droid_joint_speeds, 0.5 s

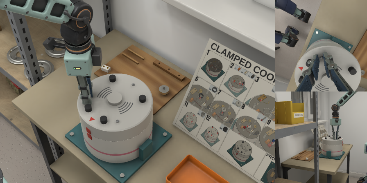R joints 0 9 7 124 -2 47 52, 395 42 921, 0 0 -100, 69 72 0, 15. Torso joints 288. Base. Camera 43 -602 1754, 42 51 -75, 76 -65 -2

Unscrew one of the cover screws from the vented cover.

[-0.21, 0.00, -0.22, 0.00, 0.04, 0.00, 2.05, 0.89, 0.000, 0.000, 0.000, 0.000]
